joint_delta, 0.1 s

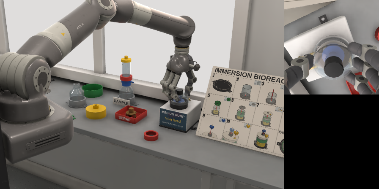R joints -26 67 -43 55 18 84 153, 782 96 150, 0 0 -100, -99 13 0, 68, tips 0 -43 177, 30 37 177, 0 48 179, -30 36 178. Torso joints 819. Camera -327 -911 725, 62 70 -36, 75 -66 1

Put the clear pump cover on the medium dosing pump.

R493509477499520507599485t500521496i500488497m500485499r500489498
